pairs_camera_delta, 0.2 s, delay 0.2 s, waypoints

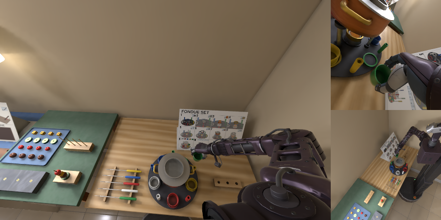R 198 277 738, -1 68 73, -89 -34 31, 49, tips 13 7 105, 20 70 106, 5 69 106, -8 35 48, -18 35 43. Base. Head -17 47. Camera 822, 0 -68 -73

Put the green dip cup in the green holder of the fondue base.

position x=-52 y=+2 z=+11 rotation rx=+0.0 ry=-3.8 rz=-4.0 grip=-14 thumb thumb_x=+0 thumb_y=+7 thumb_z=+0 index index_x=-1 index_y=-4 index_z=+0 middle middle_x=+0 middle_y=-5 middle_z=+0 ring ring_x=+0 ring_y=-1 ring_z=+1 little little_x=+0 little_y=+0 little_z=+0 | base forward=+0 left=+0 turn_left=+0.0
